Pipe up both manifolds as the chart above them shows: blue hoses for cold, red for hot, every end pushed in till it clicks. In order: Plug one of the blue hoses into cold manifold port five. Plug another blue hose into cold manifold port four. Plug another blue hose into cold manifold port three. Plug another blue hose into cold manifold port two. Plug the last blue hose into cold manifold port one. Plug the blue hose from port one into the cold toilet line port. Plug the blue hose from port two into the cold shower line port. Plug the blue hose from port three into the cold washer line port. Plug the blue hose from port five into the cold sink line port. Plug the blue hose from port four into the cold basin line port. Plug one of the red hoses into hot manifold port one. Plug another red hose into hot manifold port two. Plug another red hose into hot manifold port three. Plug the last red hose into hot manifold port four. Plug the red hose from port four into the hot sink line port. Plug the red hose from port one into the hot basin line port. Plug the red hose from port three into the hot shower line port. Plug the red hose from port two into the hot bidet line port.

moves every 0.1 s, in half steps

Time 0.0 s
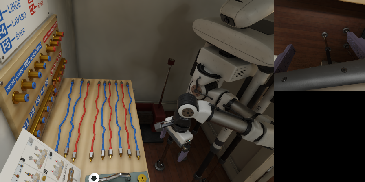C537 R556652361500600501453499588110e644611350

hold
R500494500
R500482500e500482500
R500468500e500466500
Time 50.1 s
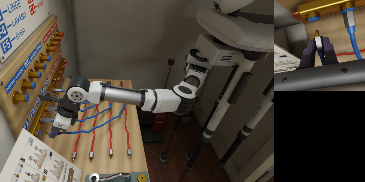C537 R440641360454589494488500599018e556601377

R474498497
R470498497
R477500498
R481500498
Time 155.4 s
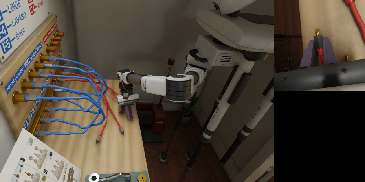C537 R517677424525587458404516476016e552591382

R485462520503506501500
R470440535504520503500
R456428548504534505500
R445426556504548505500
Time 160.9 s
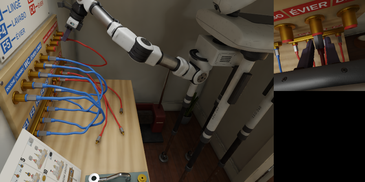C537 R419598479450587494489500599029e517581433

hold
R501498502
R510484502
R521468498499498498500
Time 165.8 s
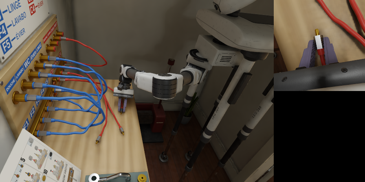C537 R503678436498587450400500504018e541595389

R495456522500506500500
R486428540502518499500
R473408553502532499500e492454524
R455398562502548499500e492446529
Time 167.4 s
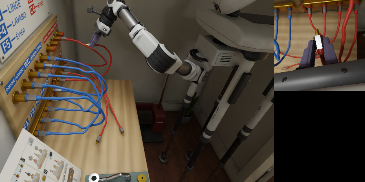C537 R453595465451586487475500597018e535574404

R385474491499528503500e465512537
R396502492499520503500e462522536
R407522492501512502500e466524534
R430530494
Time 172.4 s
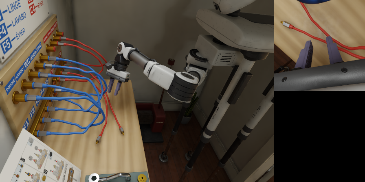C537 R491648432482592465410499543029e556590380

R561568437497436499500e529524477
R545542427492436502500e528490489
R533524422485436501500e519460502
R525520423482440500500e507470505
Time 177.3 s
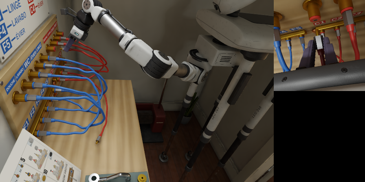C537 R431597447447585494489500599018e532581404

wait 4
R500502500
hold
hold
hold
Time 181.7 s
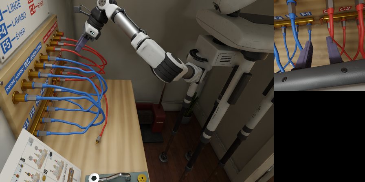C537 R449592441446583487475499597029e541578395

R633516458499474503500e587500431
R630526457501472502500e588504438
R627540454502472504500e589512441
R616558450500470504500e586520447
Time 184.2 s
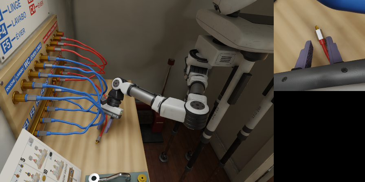C537 R481670390471579445409495540029e571611370

R485544474502502499500e500518500
R487542477502502499500e499514498
R489532483500502500471
R495520489
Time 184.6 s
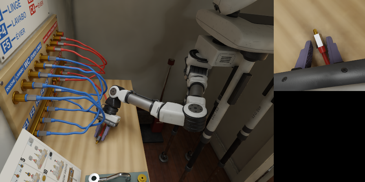C537 R479678385471579446409495541029e571615370

hold
R499502498
hold
hold
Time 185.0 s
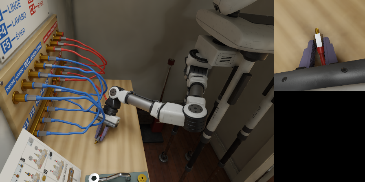C537 R479678385471579446409495541018e571615370

hold
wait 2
R511486513
R521468530500502500500
R527450560500508500500
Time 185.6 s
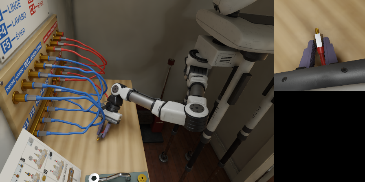C537 R481674389470579446410495542018e572614370

R528444586497512499500e485468505
R525446612497516499500e464470513
R522452627499520498500e448472521
R518458633500522500500e439474525
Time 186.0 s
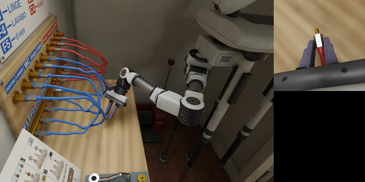C537 R486663413464578449416496554018e566608372

R514456635500524500500e429448537
R512450634499524498500e423408553
R509444633499524498500e423410562
R505436629500526500500e430436563
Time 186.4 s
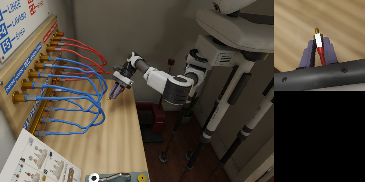C537 R489652440456578456426496567018e551594382

R500428624500526500500e434458561
R495420618500526500500e440458565
R490412612500528500500e450456566
R486406604498528501500e459456562
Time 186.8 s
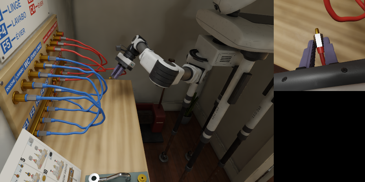C537 R487635464448578465441497580018e539584394

R481400598498528501500e466458559
R477396594498528501500e472458560
R471396592500530500500e471472559
R457400585500530500500e470482557
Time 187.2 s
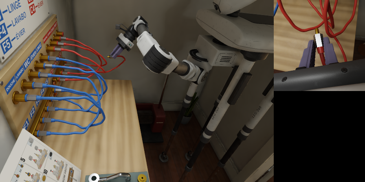C537 R482614483442578475458498591018e532577407

R438404574500530500500e473482555
R413414560498528501500e478482551
R395426544500526500500e479490548
R379440530499524498500e477500544
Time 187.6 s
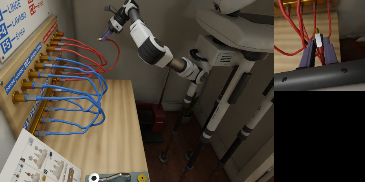C537 R466598494439578485474499597018e526573418

R371452518499522498500e467520547
R374474510498518501500e461536548
R380496505498514501500e467534547
R394516501e475526541
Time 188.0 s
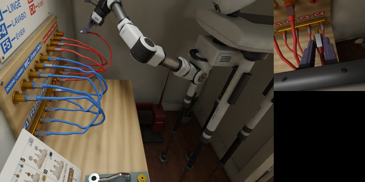C537 R438592497440579493489500599018e519578428

R410526497e480520536
R433528495
R454524496
R476516496
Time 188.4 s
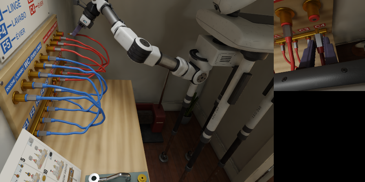C537 R426597496439579493489500599018e516582435

hold
hold
hold
hold
hold
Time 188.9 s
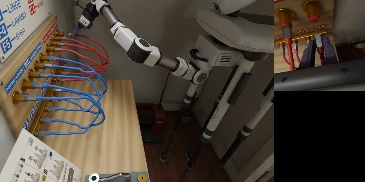C537 R425598496439579493489500599018e515583435

R485500496
R472500493
R471502494
R477500498
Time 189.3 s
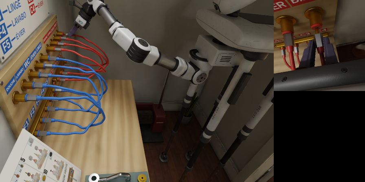C537 R420598495439579493489500599018e515583437

R481500498
R480502496
R479502497
R479504497
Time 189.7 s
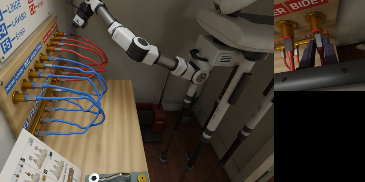C537 R418598495440580493489500599018e514584440

R476504496
R473504495
R480504496
hold
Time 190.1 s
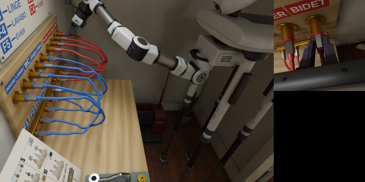C537 R417598495440580493489500599018e514584442

hold
R492502497
R502500499
R504500498
R504500498
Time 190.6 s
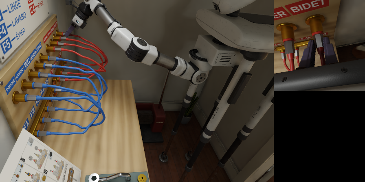C537 R417598495439579493489500599018e514584440

hold
hold
R500500500500500500500
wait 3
R502500499500500500511
hold
hold
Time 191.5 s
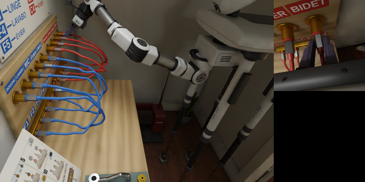C537 R417598495438578493489500599018e514584440

hold
hold
hold
R504494500
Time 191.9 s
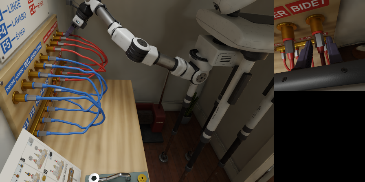C537 R417598495438578493489500599029e514584440

R516478501
R537462502
R565458502500506500500
R592462498500510500540e524478439
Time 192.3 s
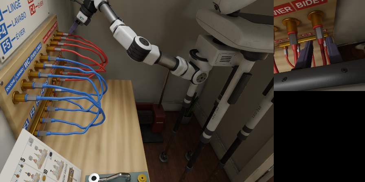C537 R425591495438578494490500600029e516581436

R614472492500510500540e531480423
R626478485500508500540e535486421
R630484475501504497540e538490422
R629488464501498497540e540490427
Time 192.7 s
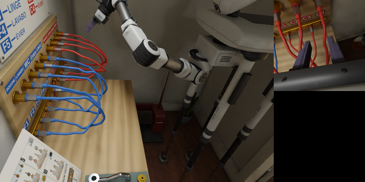C537 R449586492437578498496500600042e523578420

R629490460501494497540e541490433
R628490458499494498540e541492442
R627490459498494496540e541492447
R622492459500492496500e542488453
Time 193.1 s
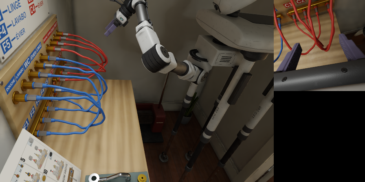C537 R476584484438578495492500600086e532576407

R613492463501494497500e557470452
R594494470499494498500e557466461
R567494478e539478475
R539498488
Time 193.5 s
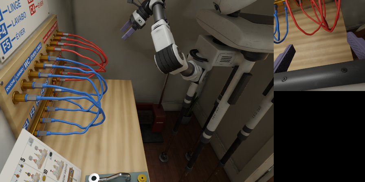C537 R496582478438578493488500599109e542571399

R515500495
hold
hold
hold
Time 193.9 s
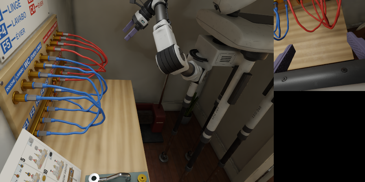C537 R498582477439579492488500599109e543571398

hold
hold
hold
hold
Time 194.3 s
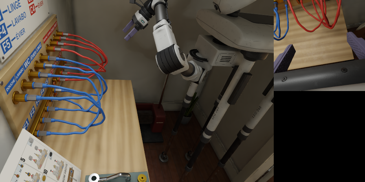C537 R498582477439579492488500599109e543571399

hold
hold
hold
hold
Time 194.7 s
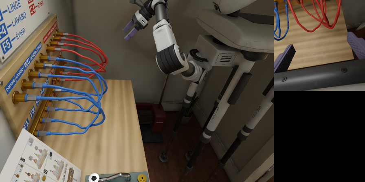C537 R498582477439579492488500599109e543571399

done
